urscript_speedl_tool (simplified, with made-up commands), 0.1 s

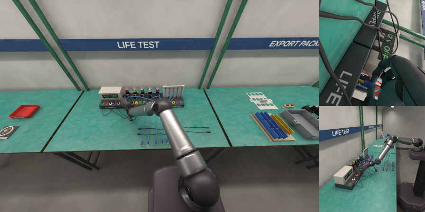R -296 712 718, 13 32 94, -99 -6 15, 1, tips 19 36 106, 20 57 108, 7 45 62, -10 43 55, -22 42 50. Base. Camera 786, 0 74 67, 100 0 0

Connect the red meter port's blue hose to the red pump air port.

speedl(in_tool([0.010, -0.006, 0.004, 0.00, 0.00, 0.00]), a=5)
rq_move(255)
set_thumb([0.000, 0.000, 0.000])
set_index([0.000, 0.000, 0.000])
set_middle([0.000, 0.000, 0.000])
set_ring([0.000, 0.000, 0.000])
set_little([0.000, 0.000, 0.000])
set_base([0.000, 0.000, 0.00])
